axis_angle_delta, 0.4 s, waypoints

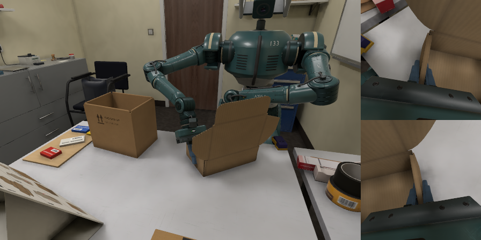R 529 -177 32, 43 33 -84, 64 -77 2, 10. L 389 -7 30, 41 35 -84, 64 -77 -2, 10. Base. Camera 1105 -47 478, -86 -28 -43, -30 95 -2

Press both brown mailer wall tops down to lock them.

right position: -0.1 0.1 -2.5; rotation: -0.87 -0.46 -0.18 3.6; gripper: 0.9
left position: 0.2 -0.2 -2.2; rotation: 0.69 0.72 0.04 3.9; gripper: 0.7
base: 0.0 0.0 0.0
